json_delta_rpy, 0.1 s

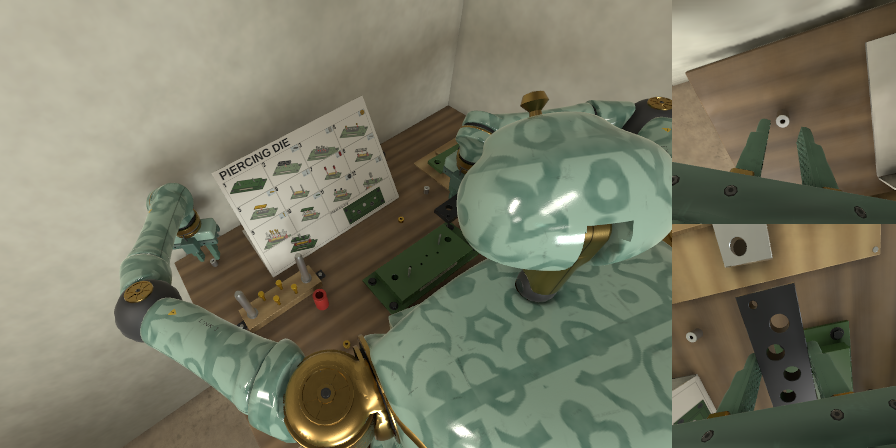R 446 -192 93, 1 0 -100, -96 -27 -1, 48. L 592 444 44, 0 0 -100, -26 -97 0, 30. Base. Camera -12 215 779, 60 -12 -79, -33 -94 -12

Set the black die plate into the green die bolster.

{"right": {"position": {"x": -15.0, "y": 17.1, "z": 2.6}, "grip": 0.34}}
